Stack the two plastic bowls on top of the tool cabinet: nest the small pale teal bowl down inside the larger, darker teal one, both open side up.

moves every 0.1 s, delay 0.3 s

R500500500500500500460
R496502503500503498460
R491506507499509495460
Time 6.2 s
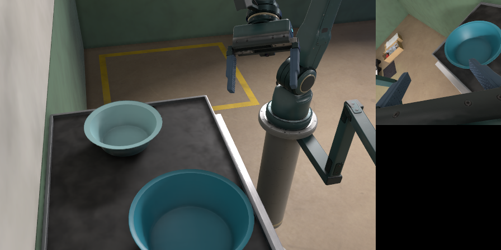C539 R532607409492558419409529530110

R486509510498513492460
R483511513498516491460
R482512514498516491500
R483511514498516491500
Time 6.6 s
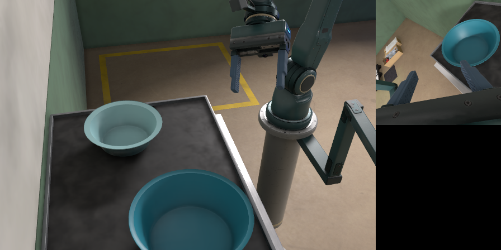C539 R528609411487558419415535539070

R483512515498516491500
R482513515498517491500
R482513516498517491500
R483513516497516491500
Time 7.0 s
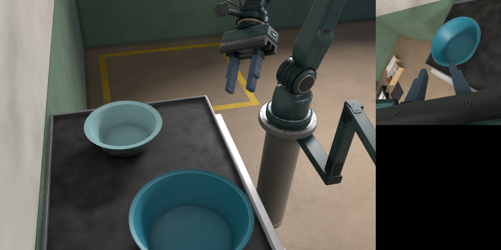C539 R522614417478558422430546554040

R483513516497516492500
R483514517497516492500
R482513518497516492500
R483514518497516491500
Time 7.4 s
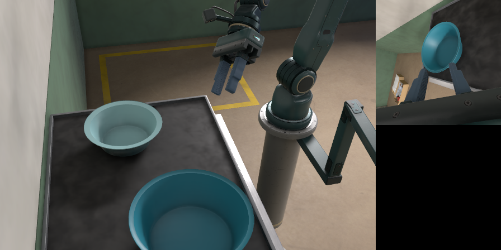C539 R513620424466559427455558568040

R483514518497517491500
R483515519497517492500
R484515518497516492500
R484516519496516492500
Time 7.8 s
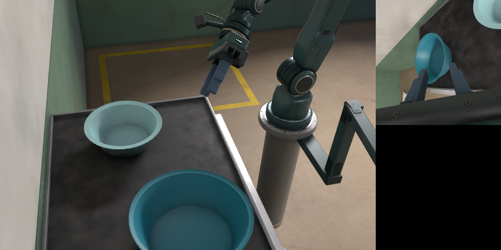C539 R506626432456561434481566573040

R484516520496517492500
R484516520496517492500
R485516519496516493500
R485517520496517493500
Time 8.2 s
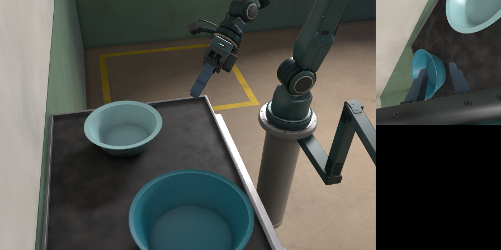C539 R499633440448563442507571570040

R486517520496517492500
R486517519496516492500
R486517520496517493500
R488518519496517493500
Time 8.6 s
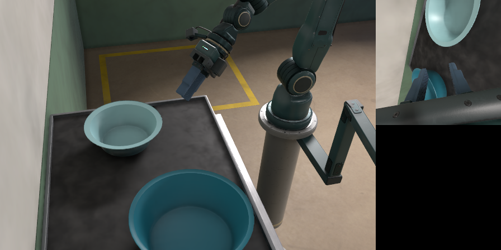C539 R493639448443565450528573563040

R489519518496517494500
R489519518496516494500
R491518516496515494500
R493515513496514495500
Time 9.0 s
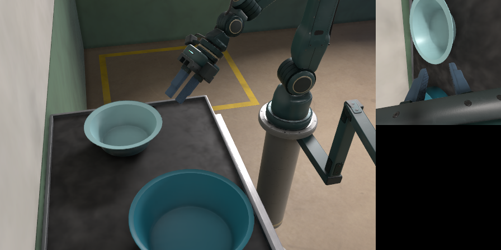C539 R487648457438569462553572546040

R496510508498509497500
R499504503
R500501501500501500500
hold
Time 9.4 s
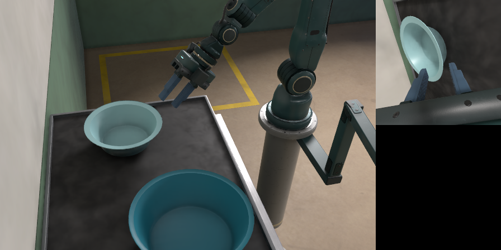C539 R483654462437572470565569531040

hold
R495507498
R487516495
R482522492
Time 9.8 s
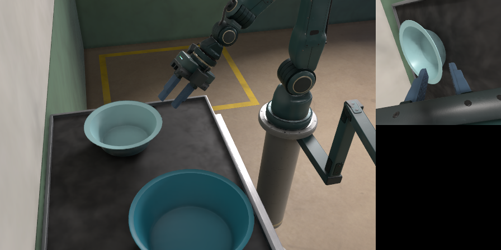C539 R483654463437572471565569530040

R480524492
R482522494
R487516495
R492509497
